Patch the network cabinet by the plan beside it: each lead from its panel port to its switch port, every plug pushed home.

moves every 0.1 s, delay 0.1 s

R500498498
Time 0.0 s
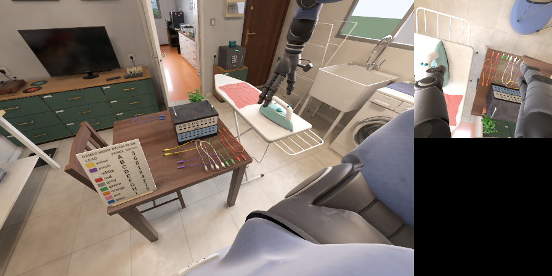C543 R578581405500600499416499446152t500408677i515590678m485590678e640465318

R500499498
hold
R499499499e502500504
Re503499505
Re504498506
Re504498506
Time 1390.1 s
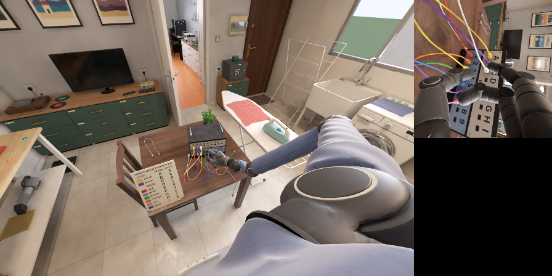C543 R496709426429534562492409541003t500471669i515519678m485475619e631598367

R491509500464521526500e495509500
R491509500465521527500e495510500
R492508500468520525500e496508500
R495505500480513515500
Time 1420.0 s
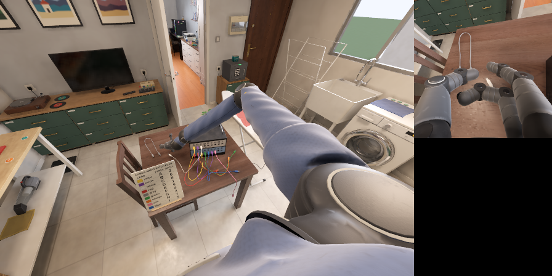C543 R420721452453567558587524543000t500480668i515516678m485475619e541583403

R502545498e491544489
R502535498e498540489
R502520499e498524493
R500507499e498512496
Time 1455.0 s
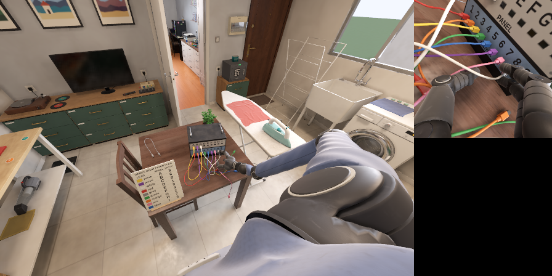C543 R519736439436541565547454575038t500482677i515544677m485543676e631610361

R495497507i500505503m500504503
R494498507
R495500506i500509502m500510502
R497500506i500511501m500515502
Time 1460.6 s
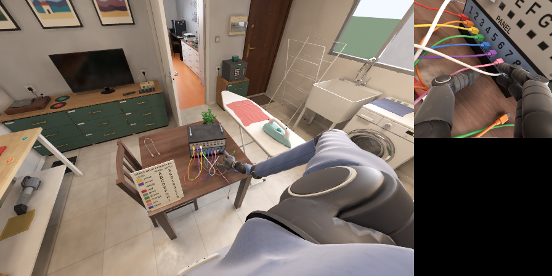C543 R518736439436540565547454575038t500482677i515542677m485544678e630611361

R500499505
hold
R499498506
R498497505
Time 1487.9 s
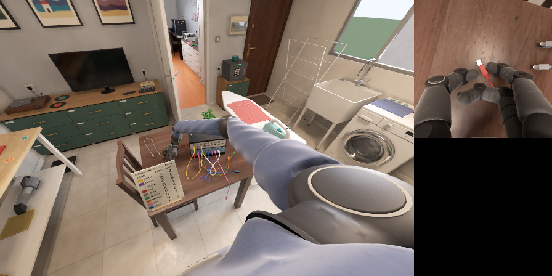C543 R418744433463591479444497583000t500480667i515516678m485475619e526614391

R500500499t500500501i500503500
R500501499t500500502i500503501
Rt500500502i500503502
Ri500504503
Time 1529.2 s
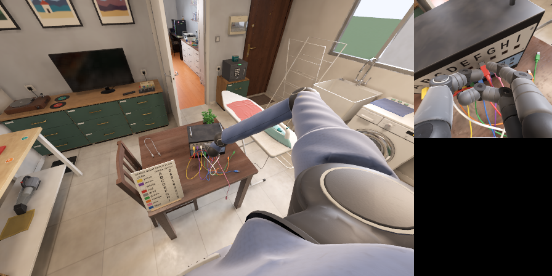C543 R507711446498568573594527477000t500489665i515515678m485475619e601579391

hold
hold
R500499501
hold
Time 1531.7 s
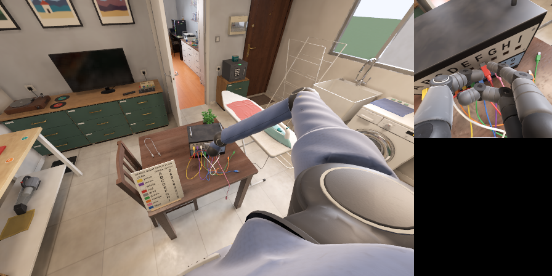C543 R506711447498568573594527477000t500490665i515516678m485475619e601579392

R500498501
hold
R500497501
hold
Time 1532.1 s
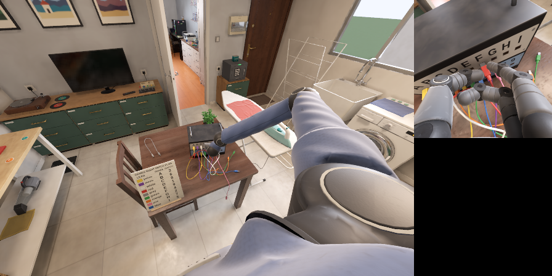C543 R506711447498568573594527477000t500490665i515516678m485475619e601579392

R500497501
hold
R500497502
hold
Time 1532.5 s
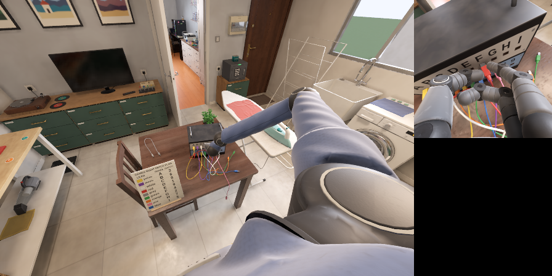C543 R506711447498568573594527477000t500490665i515516678m485475619e601579391

hold
hold
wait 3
R499497501
hold
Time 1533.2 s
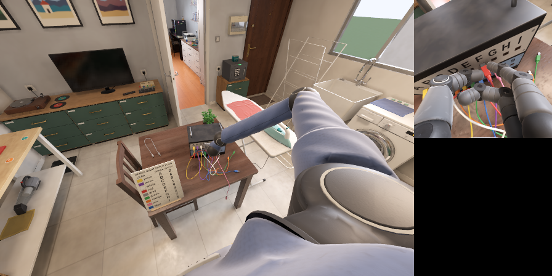C543 R506711447498568573594527477000t500490665i515517678m485475619e601579392

R499497501
hold
R500497501
R501497502
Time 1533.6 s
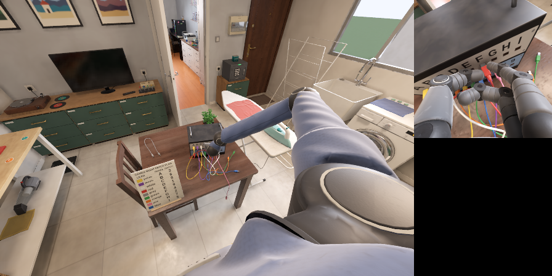C543 R506711447499568573594527477000t500491665i515517678m485475619e601579391

hold
hold
R500498502
R499498501
hold
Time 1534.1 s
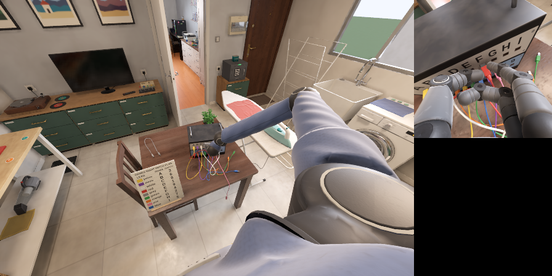C543 R506711447498568573594527477000t500491665i515517678m485475619e601579392

hold
hold
hold
R499498501
R499498502
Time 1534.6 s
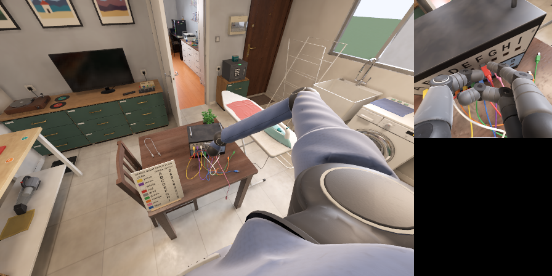C543 R506711447499568573594527477000t500491665i515517678m485475619e601579392

hold
R499498502
hold
R499499503
hold
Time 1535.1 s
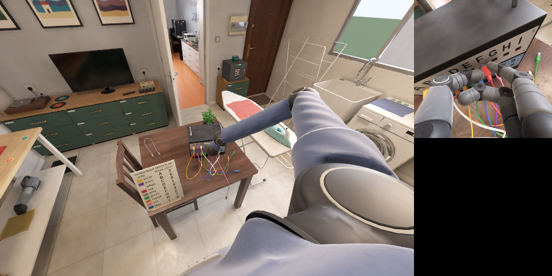C543 R506711447499568573594527477000t500491664i515517678m485475619e601579392

hold
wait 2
R499498502501501500500
R499498501501503500500
R498498501500504500500
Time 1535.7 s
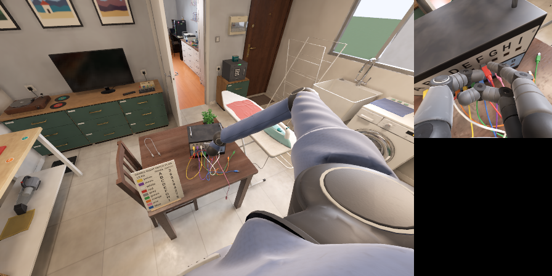C543 R506711447500568574593527475000t500491664i515517678m485475619e600580392

R498498502500504500500
R498498502501503498500
R499498502501502496500
R499498501500500496500
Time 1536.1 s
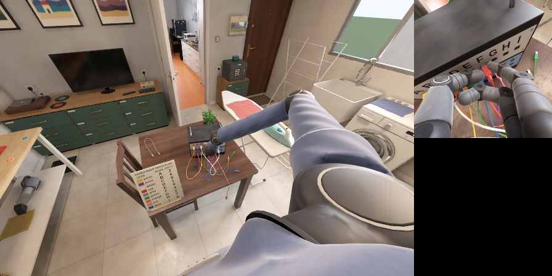C543 R506711448505567574593524472000t500491664i515518679m485475619e597584392

hold
R500498502500500502500
R500498502500500505500
R501498501500499506500
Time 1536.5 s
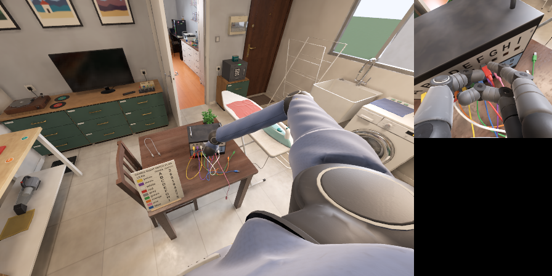C543 R506711448503568573593525472000t500491664i515518679m485475619e599583392

R501498501500499506500
R500498502500499502500
R499498502501500498500e494499503
R499498502501500497500e493499504
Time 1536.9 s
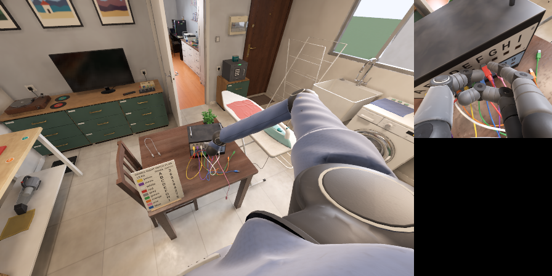C543 R506711448501568573592528473000t500491664i515517679m485475619e599581392

hold
hold
R500498501
hold
hold
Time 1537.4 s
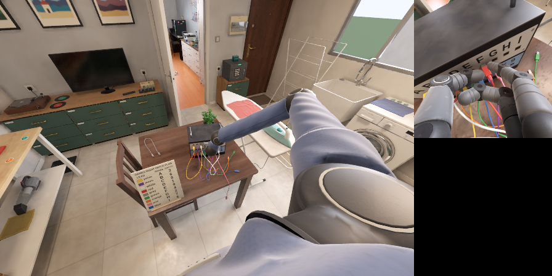C543 R506711448502568573593527473000t500491664i515518679m485475619e599581392

hold
R499498501500500498500
R499498501500500496500
R500498501499499499500
R500498501498498503500
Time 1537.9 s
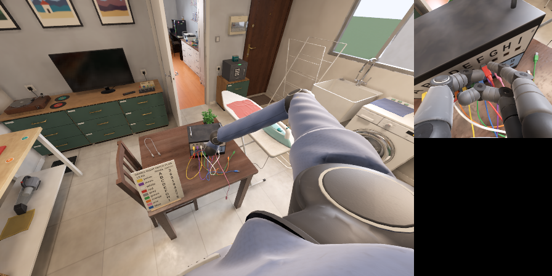C543 R506711448503568573593524474000t500491664i515517679m485475619e598581393

R501498501499498505500
R501498501501499505500
R500499501503500502500
R499499501503502498500
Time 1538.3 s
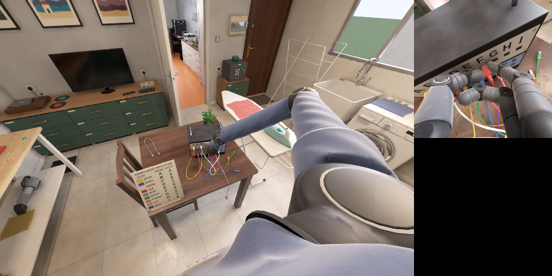C543 R506711448498568573592529475000t500491664i515517679m485475619e601579392

R498499501501502497500
R498498501500502497500
R500498500499501499500
R500498499500500501500
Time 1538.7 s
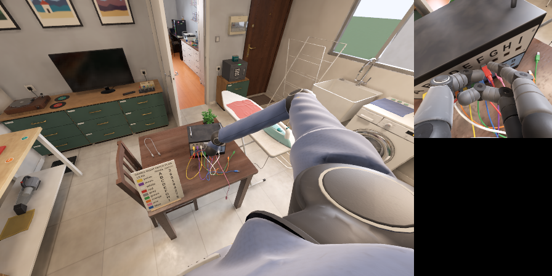C543 R506711448503567574593526473000t500491664i515518679m485475619e599582392

hold
R500498499500500501500
hold
R500498499
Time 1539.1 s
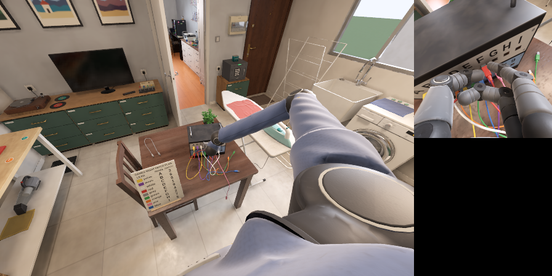C543 R506711448501568573592527473000t500491664i515517679m485475619e599581392

hold
hold
Rt500484504i500507500
Rt500486503i500509499
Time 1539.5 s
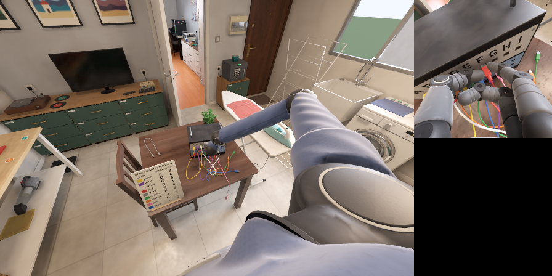C543 R506711448501568573592527473000t500490664i515517678m485475619e600581392

Rt500487501i500508498
Rt500486501i500506499
Rt500490501i500500501
Rt500490501i500498501
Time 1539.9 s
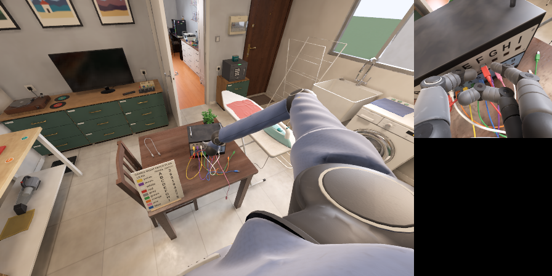C543 R506711447501568573592527473004t500473666i515525677m485475619e600581392

Rt500494500i500497501
Rt500498499
Rt500502498
Rt500507498
Rt500510498
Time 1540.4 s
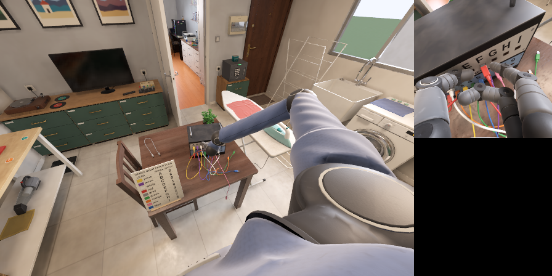C543 R506711447501568574593527474004t500472665i515523678m485475619e599581392

R500498499t500511498
R500497498t500503502
R500494495t500495504
R501492493t500492505
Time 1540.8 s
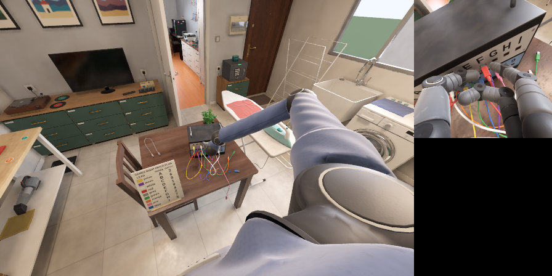C543 R506711447501568573592527473000t500481664i515522678m485475619e600581392

R501490492t500493503
R501490493t500496502
R500493495
Rt500499501
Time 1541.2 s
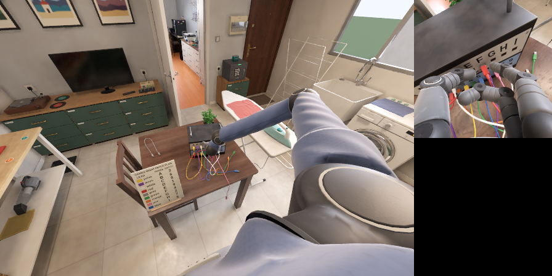C543 R506707445501568573592527473003t500473668i515522678m485475619e602580391

hold
hold
Rt500506500i500492500
hold
hold
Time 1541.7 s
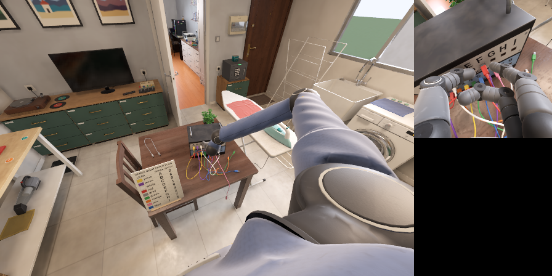C543 R506707445501568573592527473000t500475669i515519678m485475619e602580391

Rt500501500
hold
hold
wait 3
R502499499498500508500
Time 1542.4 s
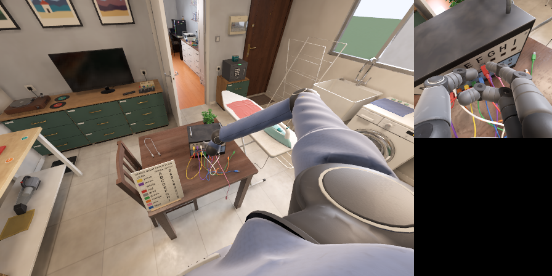C543 R506707445501568573592527473000t500478669i515515678m485475619e602580391

R504499499496499517500
R507498499495498524500
R508498499494497530500
R509498501494497534500
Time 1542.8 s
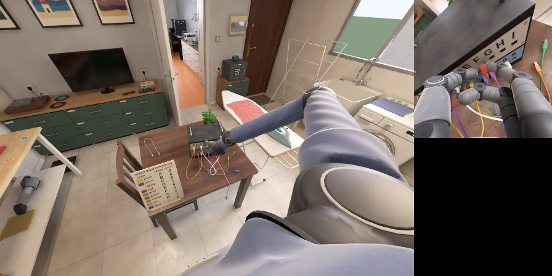C543 R508708445480570568580552470000t500478669i515514678m485475619e617575384

R509500502493497539500
R509502502492496543500e531506476
R510502502493496543500
R509502501494497540500
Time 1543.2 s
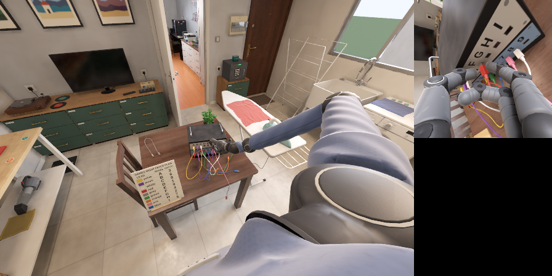C543 R510709447441555559542583464000t500478669i515514678m485475619e630578374

R507504499493497538500
R506505499494497535500e484540501
R504505499495498533500e475544505
R503505499495498531500
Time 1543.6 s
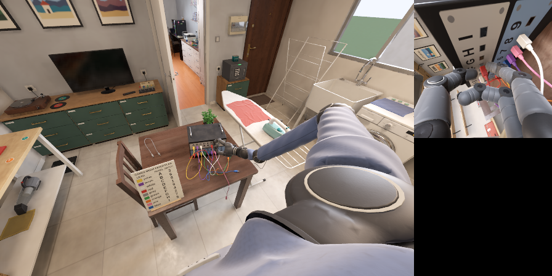C543 R512710447419526553499589455000t500478669i515514678m485475619e625591374

R502505499495498530500
R502505498496499529500
R501504497497500522500
R500502496499500512500
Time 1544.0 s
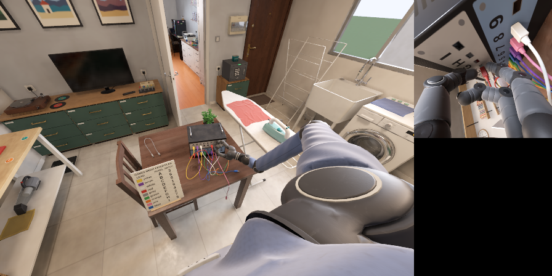C543 R512712447413498550468579448000t500478669i515514678m485475619e616612371

hold
hold
hold
hold
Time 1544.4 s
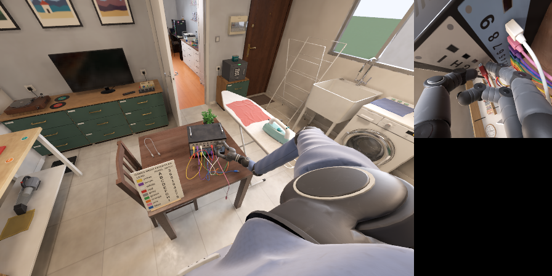C543 R512712447414495550465578448000t500478669i515514678m485475619e614615371

R497497499
R495496498501501500500
R491496497502501500500
R488498496502501500500
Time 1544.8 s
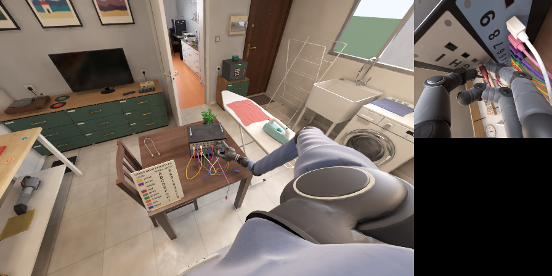C543 R511711446414494551465579449000t500478669i515514678m485475619e614616371

R491498498
hold
hold
hold
R500498498
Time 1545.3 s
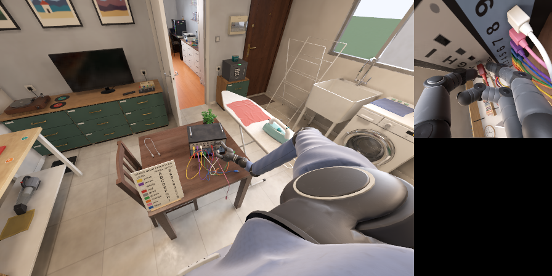C543 R508711446414494551464579450000t500478669i515514678m485475619e613616371

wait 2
R499498499
hold
R498498498
R498498498
hold
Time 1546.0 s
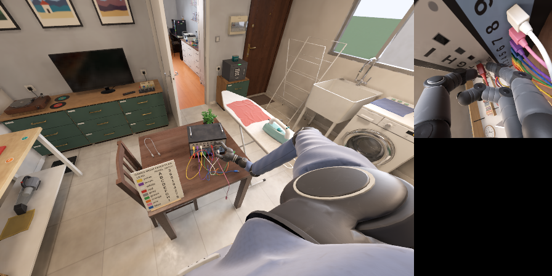C543 R508711446414494551464579450000t500478669i515514678m485475619e613616371

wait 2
Rt500510499i500486493
hold
Ri500487493
Rt500511495i500483491
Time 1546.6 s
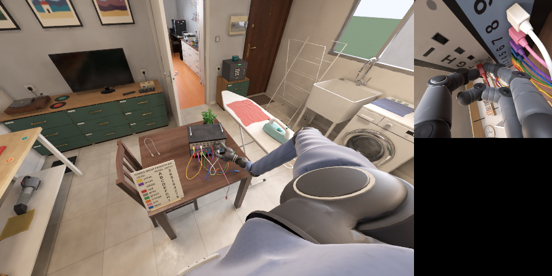C543 R508711446414494551464579450000t500483669i515509675m485475619e613616371

Rt500513494
Rt500515493
Rt500516493
hold
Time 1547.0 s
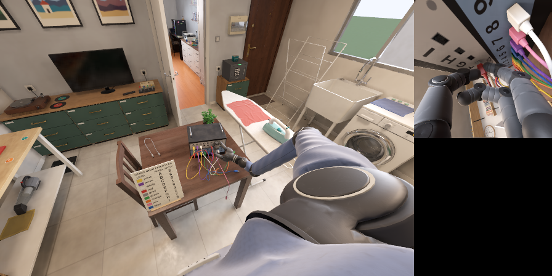C543 R508711446414494551464579450000t500486669i515510675m485475619e613616371

Rt500515493
hold
hold
R499498496
R499498495
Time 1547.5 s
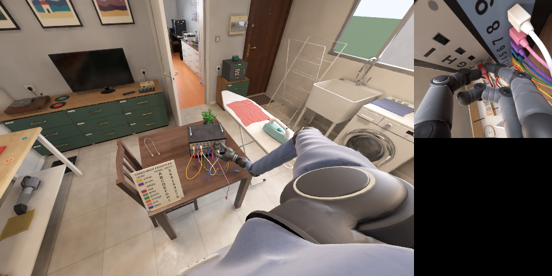C543 R508711446414494551464579450000t500487669i515511676m485475619e613616371

R500498493
R500498491
R500498490e502506495
R500498492e504507493
